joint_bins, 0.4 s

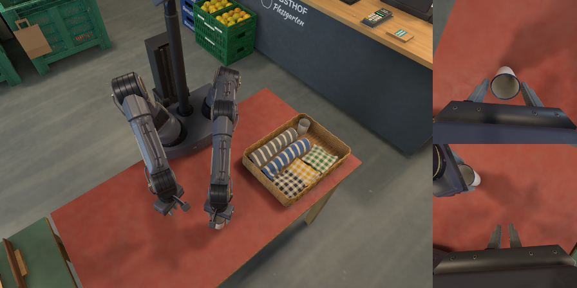R joints -9 21 -28 98 -11 57 -31, 443 -346 192, 1 0 -100, 34 -94 0, 16. L joints -43 84 -15 38 0 71 -18, 532 -194 69, -1 0 -100, -85 -53 0, 70. Torso joints 534. Base. Camera 907 -464 1216, -48 34 -80, 59 81 -1

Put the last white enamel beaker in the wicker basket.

128 128 128 128 128 128 128 37 128 128 128 129 128 126 128 149 128 128 128 128
